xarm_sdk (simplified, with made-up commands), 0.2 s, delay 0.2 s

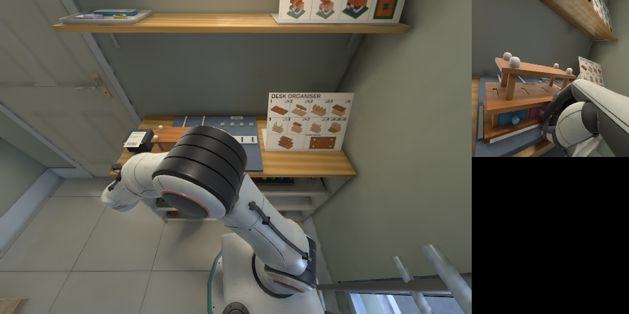R 493 359 52, 52 -6 -85, 52 -77 37, 9, tips 21 51 177, 33 81 178, 9 81 178, -14 57 94, -30 56 85. Base. Camera 17 149 655, 64 -8 -77, -12 -99 0
arm.set_servo_cartesian([493.5, 359.0, 52.4, 156.4, -21.9, 43.1])
arm.set_gripper_position(54)
arm.move_thumb(21.0, 51.3, 176.9)
arm.move_index(33.3, 81.3, 178.1)
arm.move_middle(8.7, 81.4, 177.5)
arm.move_ring(-14.1, 56.9, 93.9)
arm.move_little(-29.9, 55.5, 84.7)
base.move(0.0, 0.0, 0.0)

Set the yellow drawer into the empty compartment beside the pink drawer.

arm.set_servo_cartesian([471.9, 336.4, 64.4, 157.5, -20.4, 45.7])
arm.set_gripper_position(128)
arm.move_thumb(21.0, 45.4, 176.9)
arm.move_index(33.3, 86.8, 178.1)
arm.move_middle(8.7, 86.9, 178.0)
arm.move_ring(-14.2, 56.8, 93.9)
arm.move_little(-29.4, 55.6, 84.8)
base.move(0.1, -0.1, 0.0)
